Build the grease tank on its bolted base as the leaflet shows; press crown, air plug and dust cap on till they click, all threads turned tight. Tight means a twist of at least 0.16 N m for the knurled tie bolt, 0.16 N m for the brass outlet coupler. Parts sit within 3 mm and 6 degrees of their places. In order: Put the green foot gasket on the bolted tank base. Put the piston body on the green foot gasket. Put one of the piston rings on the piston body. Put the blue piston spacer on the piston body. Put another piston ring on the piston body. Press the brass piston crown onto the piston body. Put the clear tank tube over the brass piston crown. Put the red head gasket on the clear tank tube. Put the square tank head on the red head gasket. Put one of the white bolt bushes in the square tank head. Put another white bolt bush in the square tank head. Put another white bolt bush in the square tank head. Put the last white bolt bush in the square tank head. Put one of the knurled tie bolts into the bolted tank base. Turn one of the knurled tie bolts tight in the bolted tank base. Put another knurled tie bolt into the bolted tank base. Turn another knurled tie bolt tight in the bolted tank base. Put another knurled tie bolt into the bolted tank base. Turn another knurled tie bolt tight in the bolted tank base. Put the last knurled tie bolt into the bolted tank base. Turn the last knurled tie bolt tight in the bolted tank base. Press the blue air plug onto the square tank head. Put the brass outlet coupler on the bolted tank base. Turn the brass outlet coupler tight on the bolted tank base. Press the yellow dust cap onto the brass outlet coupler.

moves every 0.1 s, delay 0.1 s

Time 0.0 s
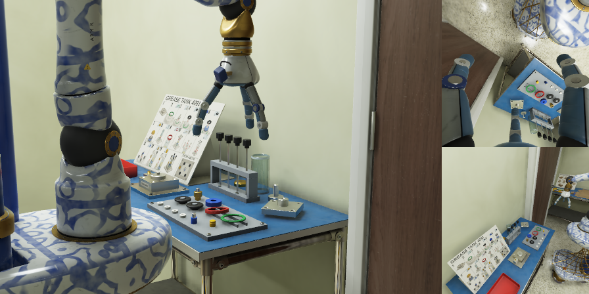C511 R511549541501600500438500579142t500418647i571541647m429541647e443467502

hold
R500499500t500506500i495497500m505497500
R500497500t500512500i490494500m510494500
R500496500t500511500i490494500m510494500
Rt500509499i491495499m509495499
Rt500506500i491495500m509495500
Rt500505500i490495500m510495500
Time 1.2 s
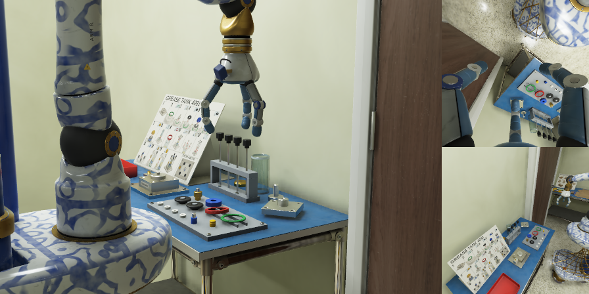C511 R511548541501600500438500579092t500441647i545526647m455526647e442467502

R500495500t500508500e500494500
R500486500t500499500i495497499m505497499e500486500
R500479500t500512499i480489496m519489496e500481500
R500475500t500504500i500499500m500499500e499480499
R500476500t500512499i492495499m508495499e500480499
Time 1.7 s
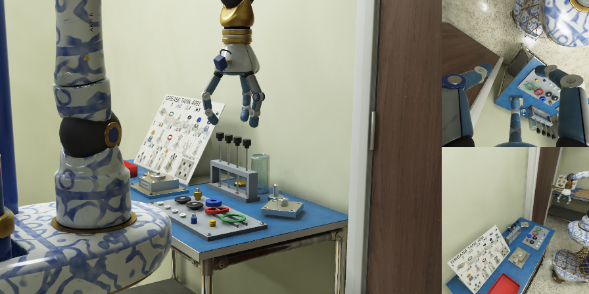C511 R511543541501600500438500579073t500450647i536521646m464521646e442462502

R500479500t500498500i510505501m491505501e500480500
R500482500i507504501e500480501
R500487500e501480502
hold
Ri501501500
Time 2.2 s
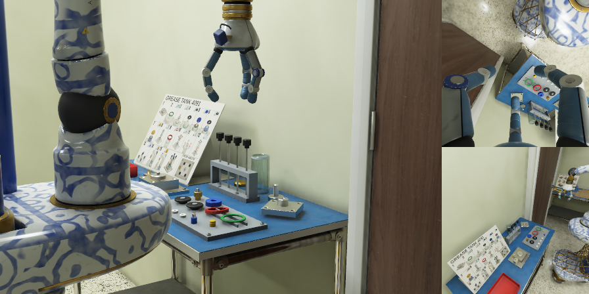C511 R511532541501600500438500579075t500454646i539522647m461522646e442451502

Rm499501501
hold
hold
hold
B501504499
B501510499
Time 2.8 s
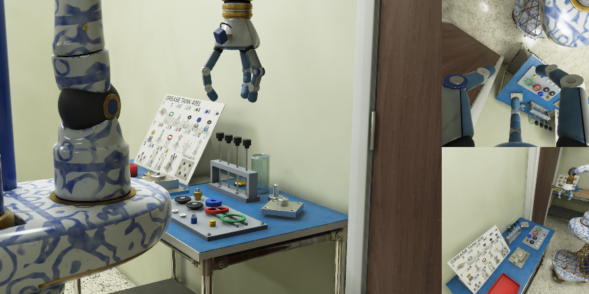C511 R511532541501600500438500579078t500454646i540523647m459524647e442450502

B502516498
B503522497
B504527496
B505532495
B506537495
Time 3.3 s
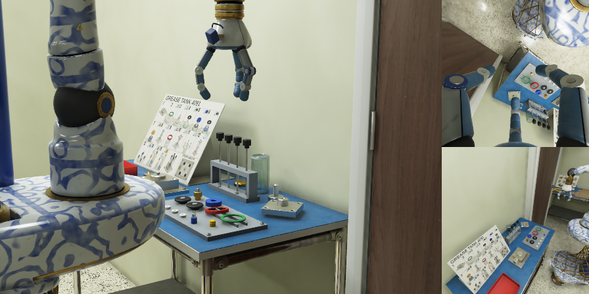C511 R506532549501600500439500579078t500454646i540523647m459524647e437450511

B507542494
B507546493
B507549493
B508551493
B509554492
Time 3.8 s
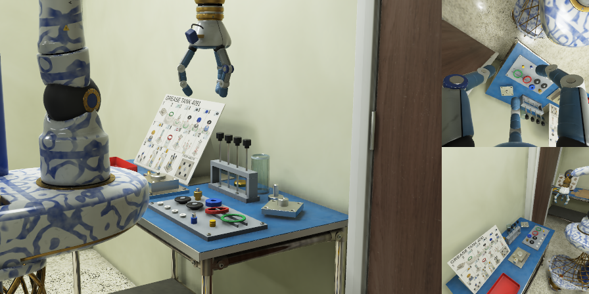C511 R496532569501600500441500581078t500454646i540523647m459524647e426450532

B509556492
B508557492
B508557492
B509556492
B509555492
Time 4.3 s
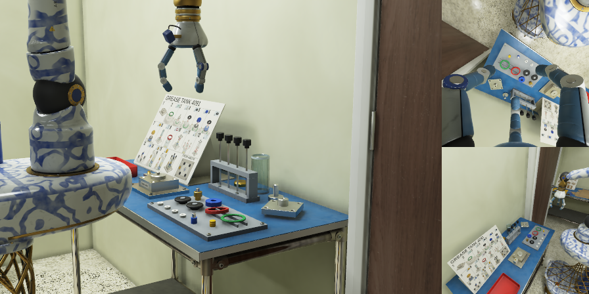C511 R482532594501600500443500583078t500454646i540523647m459524647e411450559

B508553493
B507550493
B507548493
B507545494
B506540494
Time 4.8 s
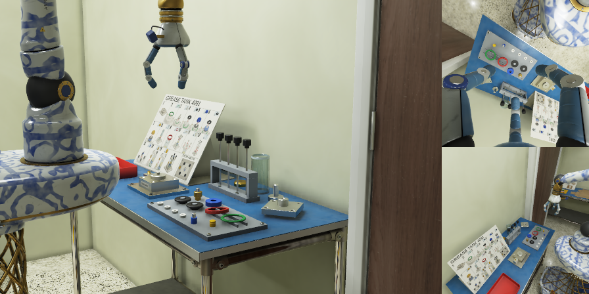C511 R471532618501600500446500584078t500454646i540523647m459524647e399450585

B506535495
B505530496
B504525496
B503520497
B502514498
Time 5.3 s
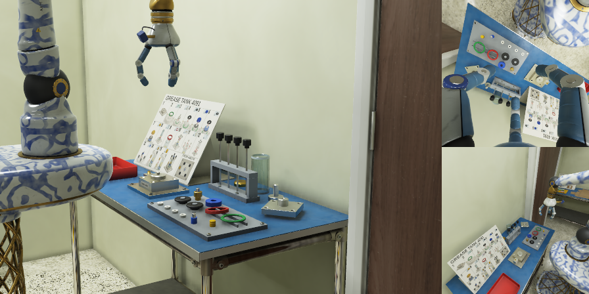C511 R464532633501600500447500585078t500454646i540523647m459524647e391450602

B501507499
hold
hold
hold
hold
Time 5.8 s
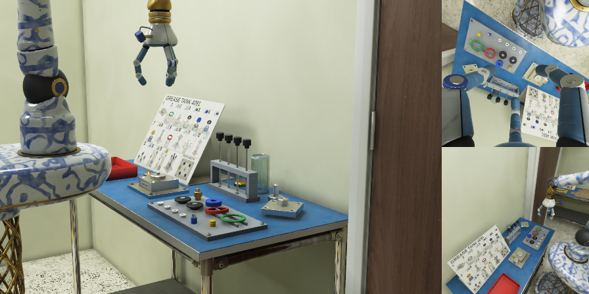C511 R462532637501600500448500585078t500454646i540523647m459524647e390450606

R501500500500501500500
R505502500499505499500
R511505499498512498500
R520510498497520497500
R529516496497529496500
R535523493497537496500
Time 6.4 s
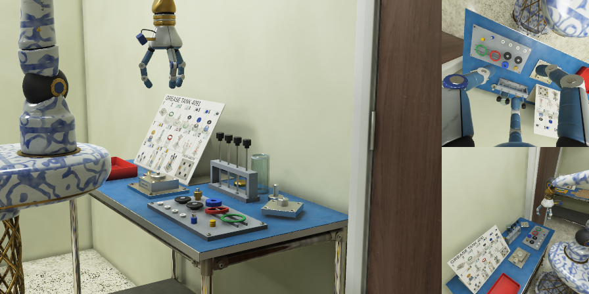C511 R468534637503600497464504593078t500454646i540523647m459524647e393450611

R540531489497542495500e536504533
R544540484498546495500e545509525
R544549476500550495500e553514516
R540556472502551496500e556519506
R535560469503551496500e557523495
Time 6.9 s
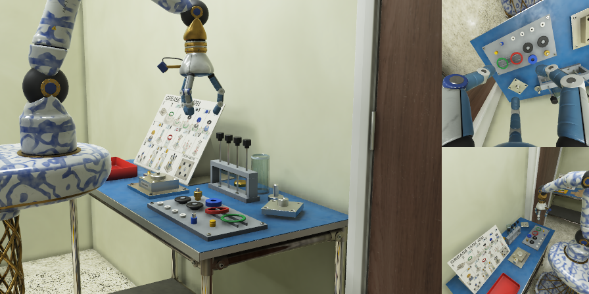C511 R490553629504599489545508589078t500454646i540523647m459524647e416454626

R529561468505549497500e553525485
R521557470506545497500e545525478
R514551472506540498500e536524474
R509541478505533498500e527521475
R506529484504524498500e517516480
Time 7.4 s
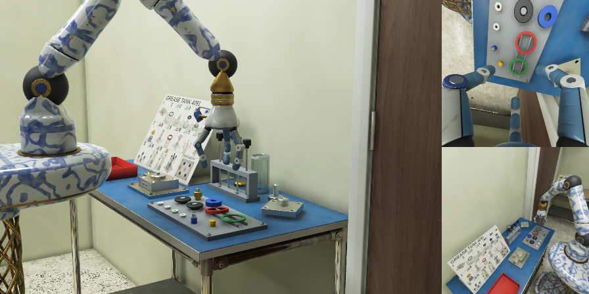C511 R504585612500600496598501521078t500454646i540523647m459524647e444468618

R503518490503515499500e510510486
R501507496
hold
R500500500500500499500
R500500500
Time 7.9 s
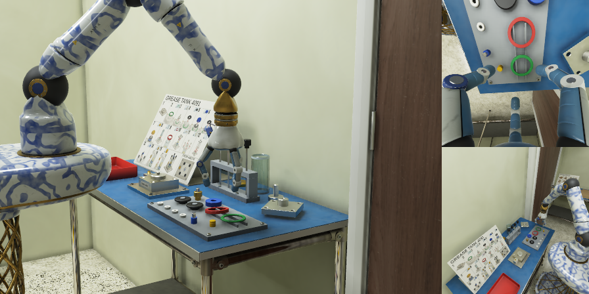C511 R506594608500600500600500497078t500454646i540523647m459524647e449473612

R500499500
R500495500
R501491500
R503505500
R506525500
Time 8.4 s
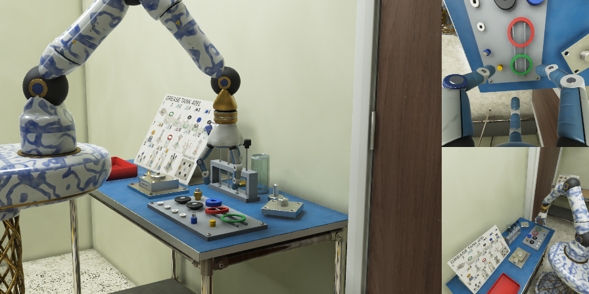C511 R506592608501600500600499497078t500454646i540523647m459524647e448472612

R508535499
R507536499
R504530500
R503521500
R502512500
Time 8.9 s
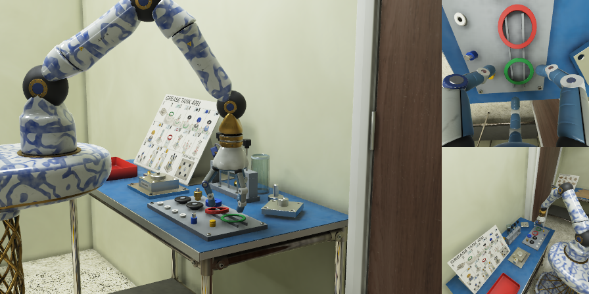C511 R509608608500600500600500497078t500454646i540523647m459524647e458483612

hold
hold
hold
hold
R501506501
R502513503500501500500
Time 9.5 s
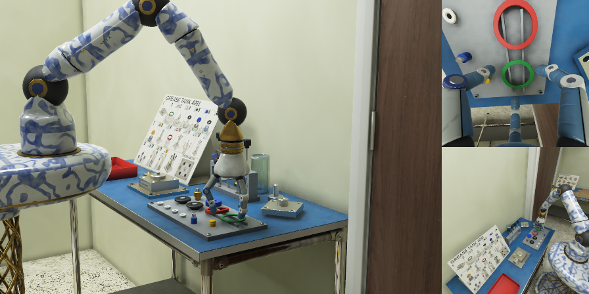C511 R510611608501600500600499497078t500454646i540523647m459524647e460485611

R502514502
R500512500
R499507500
hold
hold
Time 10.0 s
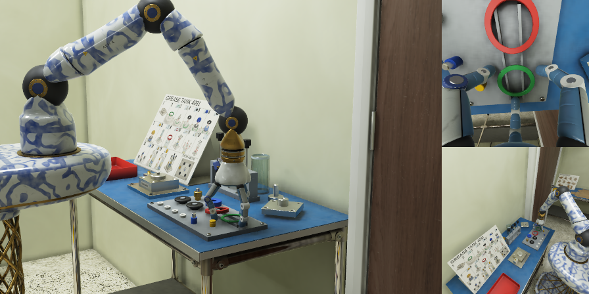C511 R511617608501600500600499496078t500454646i540523647m459524647e463489612

hold
R499500500t500505500i496497500m504498500
R499499500
R500498500t500505500i496497500m504497500
Rt500505500i495498500m504497500
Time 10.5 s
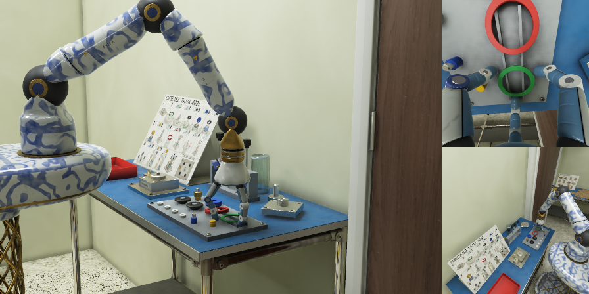C511 R510617608501600500600499496070t500458646i537521647m462522647e462489612

Rt500505500i495498500m504497500
Rt500505500i495498500m504498500
Rt500500501i499500500m501500500
Rt500503499i495497499m505498499
Rt500507498i491494497m509495498
R500499500t500510497i488492496m512493497
R499492501t500509498
